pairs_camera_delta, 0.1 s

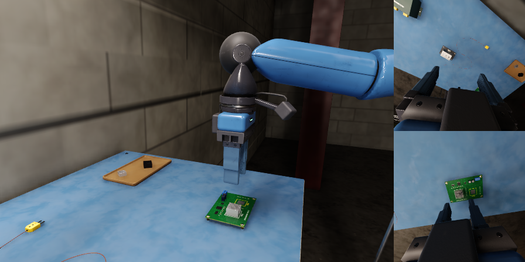R 76 81 501, -1 97 24, 40 -21 89, 43. L -266 -76 243, -1 97 23, 4 -23 97, 94. Base. Camera 294, 1 -97 -23

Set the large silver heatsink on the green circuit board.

R: position x=+0 y=-12 z=-3 rotation rx=-0.1 ry=+0.1 rz=-0.3 | L: position x=+0 y=+0 z=+0 | base forward=+0 left=+0 turn_left=+0.0
